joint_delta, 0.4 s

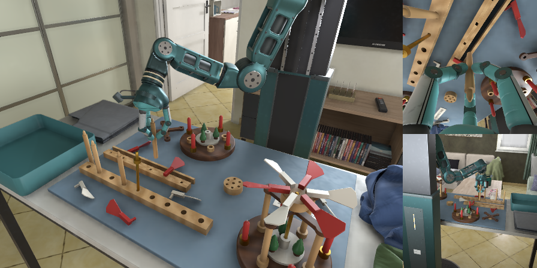R joints 53 13 100 34 -88 130, 376 -290 152, 3 0 -100, -100 -5 -3, 8, tips 0 -13 151, 10 6 152, -10 6 151. Torso joints 777. Base. Camera 892 179 566, -74 -43 -52, -51 86 1

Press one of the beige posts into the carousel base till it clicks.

R585296739518465515492t500515492i480489486m520488486 B500500500
